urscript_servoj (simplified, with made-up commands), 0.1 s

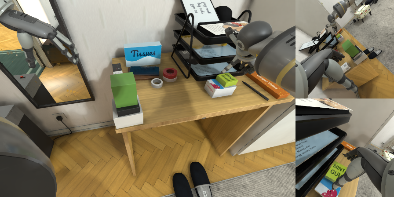R joints 126 6 -82 54 -135 75 -82, 923 5 860, 20 28 -94, 77 -63 -3, 81, tips 13 -8 104, 18 86 105, 3 86 105, -10 87 102, -24 86 87. L joints 20 64 67 124 107 -105 -18, 475 412 981, -1 1 -100, -75 67 2, 81, tips 13 11 103, 18 -89 104, 3 -90 105, -10 -90 102, -24 -88 86. Torso joints 78. Camera 352 44 1157, 59 38 -71, 55 -84 0
right: servoj([2.1920, 0.0978, -1.4228, 0.9376, -2.3616, 1.3026, -1.4344])
right: rq_move(0)
right: set_thumb([0.013, -0.008, 0.104])
right: set_index([0.018, 0.086, 0.105])
right: set_middle([0.003, 0.086, 0.105])
right: set_ring([-0.010, 0.087, 0.102])
right: set_little([-0.024, 0.086, 0.087])
left: servoj([0.3539, 1.1202, 1.1730, 2.1639, 1.8732, -1.8375, -0.3163])
left: rq_move(0)
left: set_thumb([0.013, 0.011, 0.103])
left: set_index([0.018, -0.089, 0.104])
left: set_middle([0.003, -0.090, 0.105])
left: set_ring([-0.010, -0.090, 0.102])
left: set_little([-0.024, -0.088, 0.086])
set_torso([0.078])

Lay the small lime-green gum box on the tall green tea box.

right: servoj([2.1903, 0.0776, -1.4249, 0.9048, -2.3649, 1.2951, -1.4331])
right: set_index([0.018, 0.087, 0.105])
right: set_ring([-0.011, 0.087, 0.102])
left: servoj([0.3330, 1.1223, 1.1943, 2.1556, 1.8771, -1.8429, -0.3274])
left: set_ring([-0.010, -0.089, 0.102])
